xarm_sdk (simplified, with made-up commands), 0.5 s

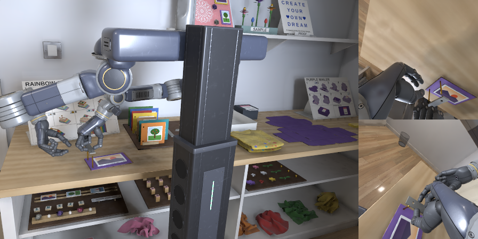R 299 229 69, -6 -2 -100, 5 100 -3, 9, tips 17 30 107, 18 63 108, 6 44 66, -10 41 58, -22 41 53. L 360 305 73, -47 -79 -41, 9 -50 86, 11, tips 15 -34 125, 24 -60 126, 6 -60 125, -10 -40 66, -21 -39 60. Base. Camera -763 532 556, 79 -53 -30, -54 -84 6
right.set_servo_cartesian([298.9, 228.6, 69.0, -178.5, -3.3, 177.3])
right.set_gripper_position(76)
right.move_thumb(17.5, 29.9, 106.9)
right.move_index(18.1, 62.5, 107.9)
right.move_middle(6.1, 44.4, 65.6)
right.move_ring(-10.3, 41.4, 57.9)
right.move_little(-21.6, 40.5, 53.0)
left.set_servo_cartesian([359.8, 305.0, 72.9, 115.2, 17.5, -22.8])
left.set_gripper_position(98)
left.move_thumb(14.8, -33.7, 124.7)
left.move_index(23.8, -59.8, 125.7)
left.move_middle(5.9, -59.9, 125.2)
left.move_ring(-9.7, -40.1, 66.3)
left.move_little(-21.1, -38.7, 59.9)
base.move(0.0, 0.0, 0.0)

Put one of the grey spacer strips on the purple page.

right.set_servo_cartesian([299.1, 225.5, 45.7, -179.0, -3.5, 178.1])
right.set_gripper_position(0)
right.move_thumb(17.1, 32.6, 105.1)
right.move_index(18.8, 58.1, 106.6)
right.move_middle(6.1, 44.5, 65.5)
right.move_ring(-10.5, 41.7, 57.6)
right.move_little(-21.2, 40.4, 53.0)
left.set_servo_cartesian([359.7, 304.9, 72.8, 115.2, 17.5, -22.8])
left.move_thumb(14.3, -33.9, 124.3)
left.move_index(23.8, -60.1, 125.2)
left.move_middle(5.9, -59.8, 125.2)
left.move_ring(-9.8, -40.1, 66.3)
left.move_little(-20.8, -38.6, 60.0)
base.move(-0.1, 0.0, 0.0)
